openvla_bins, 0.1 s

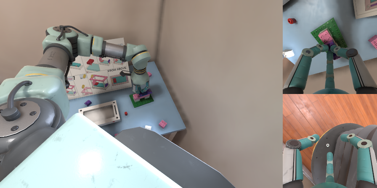R 133 853 657, -40 80 45, -68 -58 44, 60, tips 0 -38 147, 33 19 147, -33 19 147. L -7 -23 746, 0 59 81, -37 -75 55, 7, tips 0 10 147, 11 -6 147, -10 -6 147. Base. Head 34 54. Camera 1459, 0 -59 -81

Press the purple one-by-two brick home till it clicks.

128 128 128 128 128 128 108 128 128 128 128 128 128 128 128 128 128 128 128 128 128 128 0 128 126 128 127 129 128 129 129 128 128 128 128 128 128
